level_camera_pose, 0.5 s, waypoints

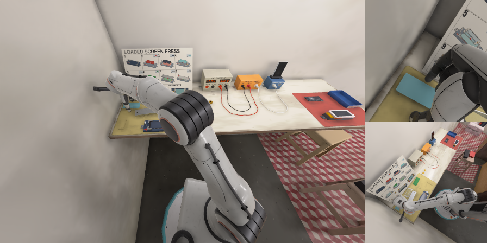R -344 557 596, -14 99 0, -7 -1 100, 48, tips 21 19 177, 21 114 178, 9 62 105, -14 57 94, -31 55 85. Base. Camera 588, 0 78 63, 100 0 0
R414639399486599500493499600048t500500500i500500500m500500500r500500500l500500500 B500500500

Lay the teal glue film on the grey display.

R413640401486599500493499600033t501511484i502487480
